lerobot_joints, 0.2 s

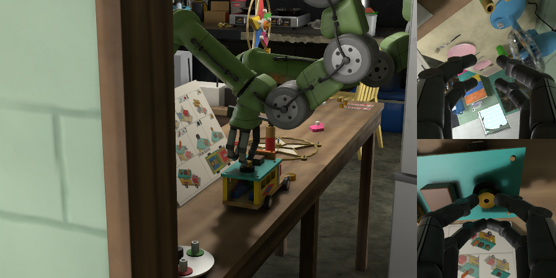R joints -45 -25 74 49 34 -113 -21, 386 82 137, 12 2 -99, -22 98 0, 17, tips 19 -16 146, 18 17 145, -18 5 142, -18 -5 142. L joints 16 -20 57 91 149 100 27, 574 340 323, 68 20 -71, 13 92 38, 25, tips 18 20 147, 18 -21 147, -18 -20 146, -18 20 147. Torso joints 826. Base. Camera -640 1465 677, 61 -74 -27, -77 -63 -1
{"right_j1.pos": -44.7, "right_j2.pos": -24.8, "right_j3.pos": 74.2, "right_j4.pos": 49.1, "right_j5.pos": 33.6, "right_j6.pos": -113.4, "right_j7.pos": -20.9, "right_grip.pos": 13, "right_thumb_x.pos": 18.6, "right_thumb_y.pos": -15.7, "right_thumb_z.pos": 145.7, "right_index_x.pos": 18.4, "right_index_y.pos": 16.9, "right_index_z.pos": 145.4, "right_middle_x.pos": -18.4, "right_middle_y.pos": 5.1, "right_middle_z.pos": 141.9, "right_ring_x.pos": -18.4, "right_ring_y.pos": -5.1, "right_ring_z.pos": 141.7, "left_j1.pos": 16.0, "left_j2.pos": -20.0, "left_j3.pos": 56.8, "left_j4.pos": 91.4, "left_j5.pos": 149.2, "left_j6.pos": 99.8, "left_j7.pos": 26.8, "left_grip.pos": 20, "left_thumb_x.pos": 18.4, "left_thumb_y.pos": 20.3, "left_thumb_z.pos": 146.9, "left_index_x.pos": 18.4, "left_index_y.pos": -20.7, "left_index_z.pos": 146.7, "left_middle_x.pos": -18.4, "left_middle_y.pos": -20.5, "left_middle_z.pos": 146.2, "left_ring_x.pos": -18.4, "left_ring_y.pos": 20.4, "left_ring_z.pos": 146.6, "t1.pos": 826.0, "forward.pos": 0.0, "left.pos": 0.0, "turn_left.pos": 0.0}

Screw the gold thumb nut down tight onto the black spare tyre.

{"right_j1.pos": -45.3, "right_j2.pos": -24.7, "right_j3.pos": 77.7, "right_j4.pos": 43.9, "right_j5.pos": 32.0, "right_j6.pos": -114.5, "right_j7.pos": 7.1, "right_grip.pos": 1, "right_thumb_x.pos": 18.6, "right_thumb_y.pos": 7.6, "right_thumb_z.pos": 134.5, "right_index_x.pos": 18.4, "right_index_y.pos": -16.3, "right_index_z.pos": 128.2, "right_middle_x.pos": -18.4, "right_middle_y.pos": -14.7, "right_middle_z.pos": 130.7, "right_ring_x.pos": -18.4, "right_ring_y.pos": 14.6, "right_ring_z.pos": 130.5, "left_j1.pos": 16.0, "left_j2.pos": -20.0, "left_j3.pos": 56.7, "left_j4.pos": 91.4, "left_j5.pos": 149.2, "left_j6.pos": 99.8, "left_j7.pos": 26.8, "left_grip.pos": 20, "left_thumb_x.pos": 18.4, "left_thumb_y.pos": 20.6, "left_thumb_z.pos": 146.5, "left_index_x.pos": 18.4, "left_index_y.pos": -21.4, "left_index_z.pos": 146.8, "left_middle_x.pos": -18.4, "left_middle_y.pos": -19.7, "left_middle_z.pos": 146.2, "left_ring_x.pos": -18.4, "left_ring_y.pos": 20.4, "left_ring_z.pos": 146.9, "t1.pos": 826.0, "forward.pos": -0.1, "left.pos": -0.1, "turn_left.pos": 0.0}
